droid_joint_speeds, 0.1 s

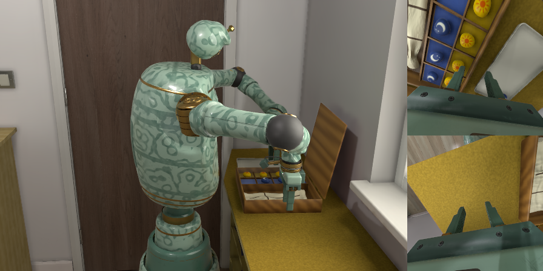R joints 108 50 -124 128 -122 77 -124, 369 -215 138, 0 1 -100, 0 100 1, 46. L joints 93 56 -112 114 -126 79 -128, 412 265 89, 0 -1 -100, -22 98 -1, 46. Torso joints 323. Base. Camera 55 -1457 808, 3 94 -33, 100 -3 0

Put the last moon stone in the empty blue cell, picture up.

[0.00, 0.00, 0.00, 0.00, 0.00, 0.00, 0.01, 0.58, 0.00, 0.26, 0.07, -0.57, 0.35, -0.11, -0.47, 0.58, 0.000, 0.000, 0.000, 0.00]
